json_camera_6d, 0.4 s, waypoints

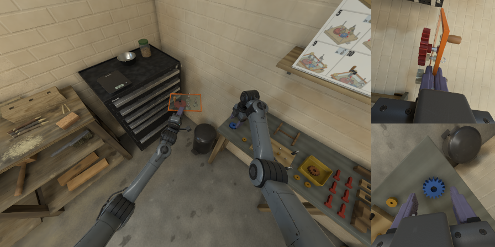R 317 -13 788, 0 56 83, -24 -81 54, 64. L -25 -87 774, 30 -79 53, 0 -56 -83, 6. Base. Head 0 56. Camera 707, 0 -56 -83
{"right": {"position": [0.317, -0.013, 0.788], "rotation": [-0.971, 0.195, -0.135, -0.238, -0.806, 0.542], "gripper": 0.064}, "left": {"position": [-0.025, -0.087, 0.774], "rotation": [-0.953, -0.251, 0.169, 0.001, -0.561, -0.828], "gripper": 0.006}, "base": [0.000, 0.000, 0.000], "head": [-0.002, 0.978]}

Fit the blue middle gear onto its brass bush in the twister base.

{"right": {"position": [0.319, 0.010, 0.826], "rotation": [-0.958, 0.238, -0.161, -0.287, -0.794, 0.535], "gripper": 0.064}, "left": {"position": [-0.024, -0.088, 0.772], "rotation": [-0.952, -0.251, 0.175, -0.009, -0.549, -0.836], "gripper": 0.000}, "base": [0.000, 0.000, 0.000], "head": [-0.002, 0.978]}
